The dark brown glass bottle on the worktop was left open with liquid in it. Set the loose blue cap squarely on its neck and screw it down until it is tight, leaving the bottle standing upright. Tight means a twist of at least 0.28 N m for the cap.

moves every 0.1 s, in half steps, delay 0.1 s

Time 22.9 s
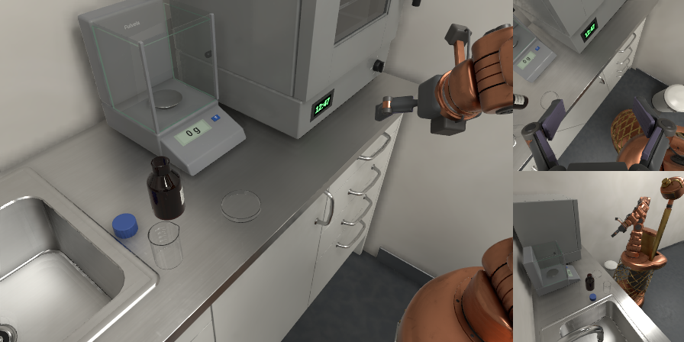C541 R559591391487573567599516502096e622524339

hold
R500496500
R500482500e500482500
R500464500e500464500
R500452500e500454500
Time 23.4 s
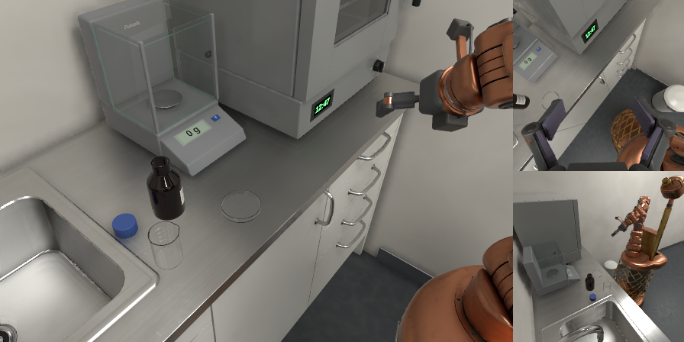C541 R559588391487573567599516502096e622523339

R500448500e501454503
R500452500e501456503
R499458502e500458500
R499468502e496462495
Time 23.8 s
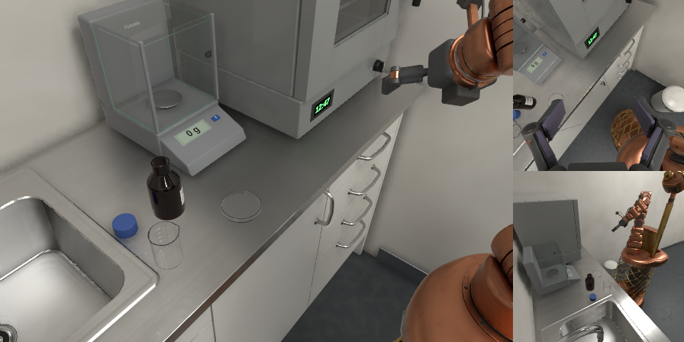C541 R559578391487573567599516502096e622513339

Re496474495
hold
hold
hold
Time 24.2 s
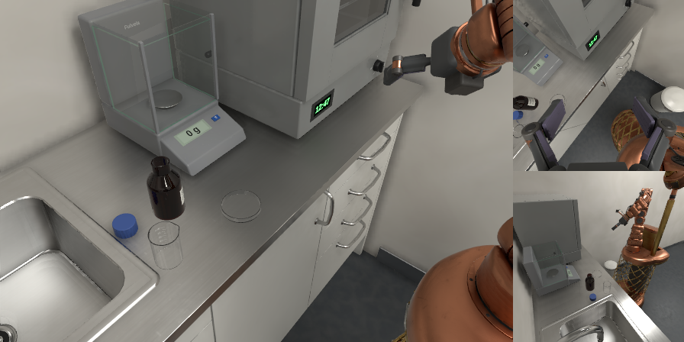C541 R559575391487573567599516502096e622508339

R500498500
R498500499
R480506498496500498500
R455514498494500499500
R428522497489500499500
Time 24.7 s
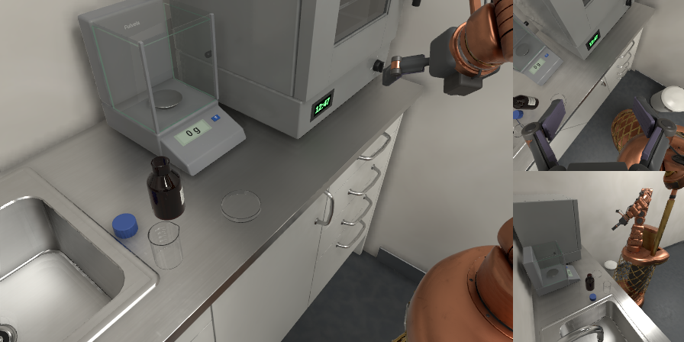C541 R557575391487574566599515502096e620507339

R412526495487500499500
R401530494485498499500
R401532494485498499500
R401530494485498499500
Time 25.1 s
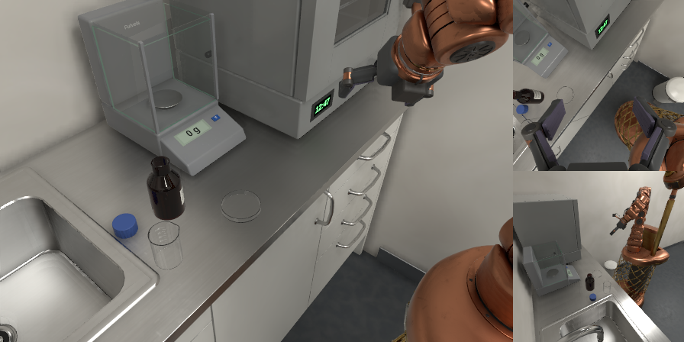C541 R539581390489580559599513500096e599505343

R401532494485498499500
R401534494485498499500
R401534494485500499500
R401534494485500499500
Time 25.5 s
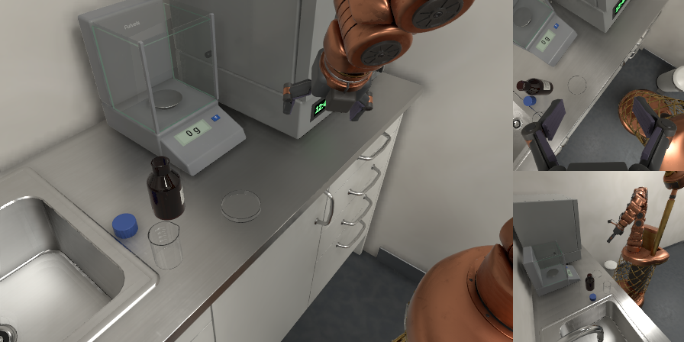C541 R518588389491586550599511499096e576506351

R401534494485498499500
R399534493486498501500
R401538494486498501500
R402538492486498501500
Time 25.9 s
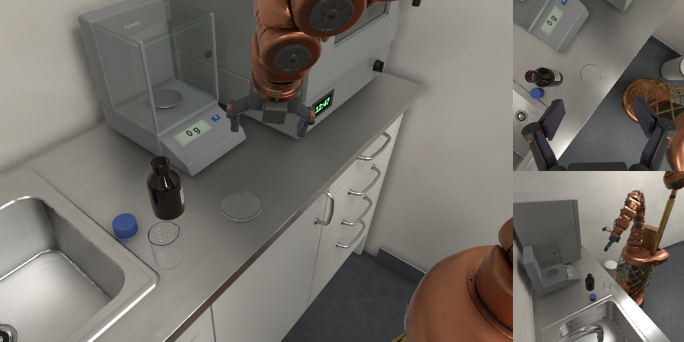C541 R497595388494592539600508498096e554511357

R401538494485498499500
R404540493485498499500
R404542493485500499500
R405540494486500501500
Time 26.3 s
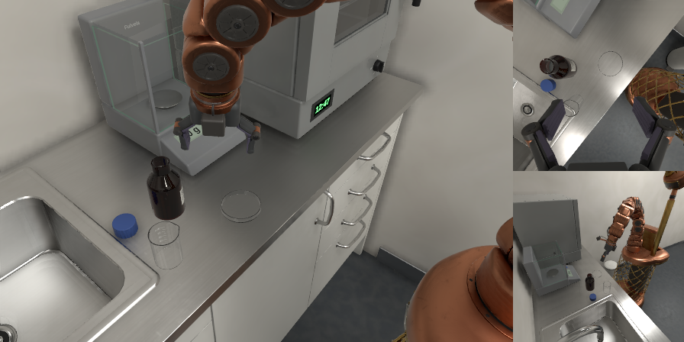C541 R477604386496596528600505497096e534521362

R408542493486498501500
R414542494488498500500
R419542494488500500500
R428540495488500500500
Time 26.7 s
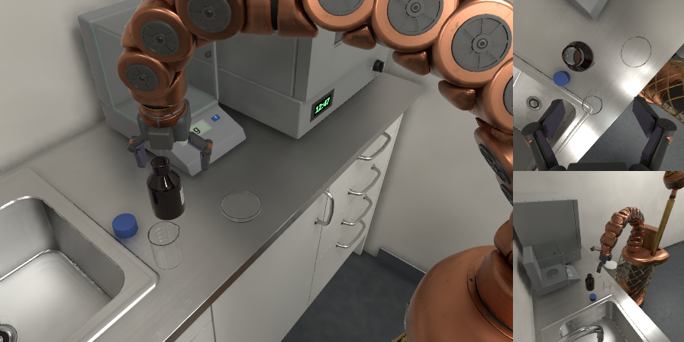C541 R457613385498598518600503497096e514534361

R432538495490498501500e434564496
R437540495491498500500e437562507
R440544497490500501500e442566514
R447546496488500500500e449570522
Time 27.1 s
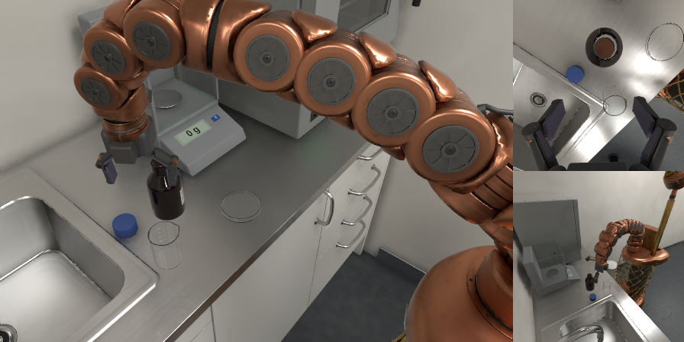C541 R443622384499599510600501497096e499549360

R450544495488500500500e455576528
R460544498491500500500e463574530
R468544496493500501500e470568529
R483532498494498499500e485554524
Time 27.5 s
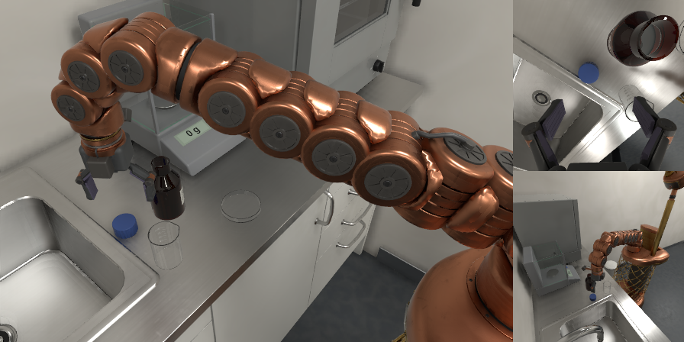C541 R432631384500600503600500497096e488566365

Re495524513
R498500499
hold
R500500500499500502468
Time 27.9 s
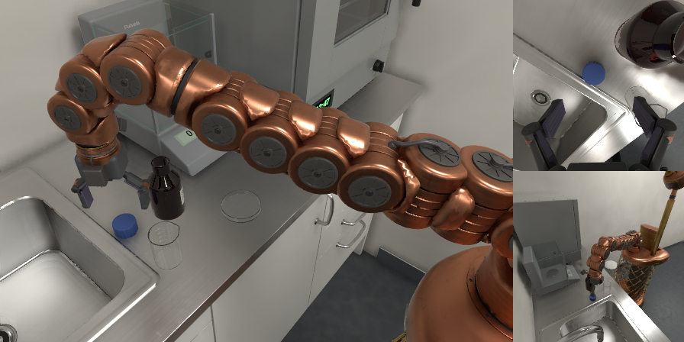C541 R430635383500600500600500497096e486574369

R498510508500500504500
R493526517500500509500e511482501
R491546520500500509500e507498504
R494558519
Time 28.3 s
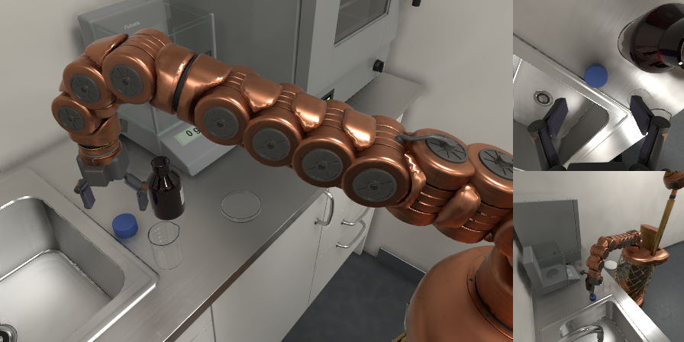C541 R429638385498600500600502497086e487571369

R498560517
R497556510501500498500
R500546504500500496500
R501534503
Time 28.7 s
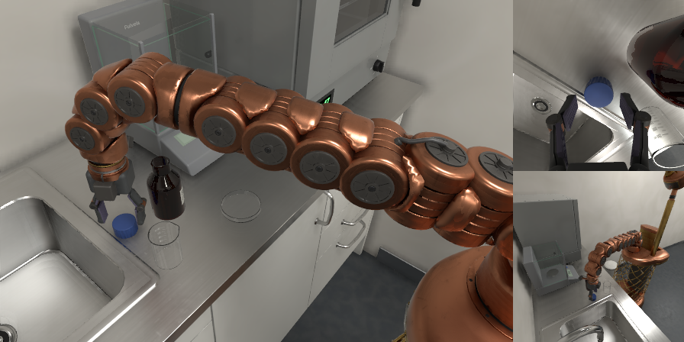C541 R428650388496600500600504497064e486578371

R502518501
hold
hold
R500498500500500500460
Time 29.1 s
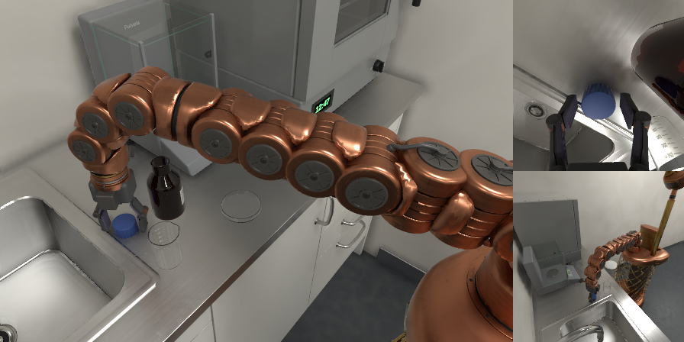C541 R428655388498600500600502497064e485581371

R500500500500500500460
R500500500500500500460
R502500501500500500460
R500500500500500500460
